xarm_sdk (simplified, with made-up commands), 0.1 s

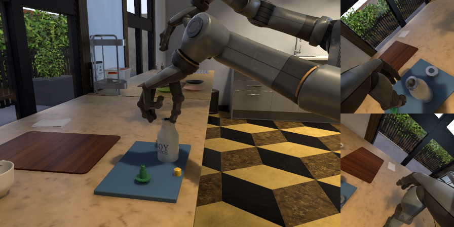R 605 46 305, 0 0 -100, 100 0 0, 96, tips 17 -13 122, 29 106 124, 6 107 125, -18 107 121. L 559 324 141, 1 0 -100, -100 1 -1, 38, tips 17 -19 123, 26 -74 125, 6 -74 125, -13 -40 66. Camera 332 903 313, 32 -91 -26, -94 -34 0
right.set_servo_cartesian([604.6, 45.8, 305.0, -180.0, -0.1, 90.0])
right.set_gripper_position(850)
right.move_thumb(16.8, -12.7, 121.9)
right.move_index(29.1, 105.9, 123.5)
right.move_middle(5.6, 107.0, 124.6)
right.move_ring(-18.0, 106.8, 121.1)
left.set_servo_cartesian([558.6, 324.1, 140.7, -179.7, 0.0, -90.3])
left.set_gripper_position(337)
left.move_thumb(16.9, -19.2, 123.4)
left.move_index(26.0, -74.1, 124.6)
left.move_middle(5.6, -73.6, 124.6)
left.move_ring(-13.1, -40.1, 66.3)

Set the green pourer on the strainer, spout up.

right.set_servo_cartesian([604.5, 46.6, 305.1, -180.0, 0.0, 90.0])
left.set_servo_cartesian([562.0, 369.7, 113.5, -179.6, 0.0, -90.3])
left.set_gripper_position(334)
left.move_thumb(17.0, -19.8, 123.5)
left.move_index(26.2, -73.4, 124.5)
left.move_middle(5.6, -73.7, 124.6)
left.move_ring(-13.3, -39.8, 66.0)
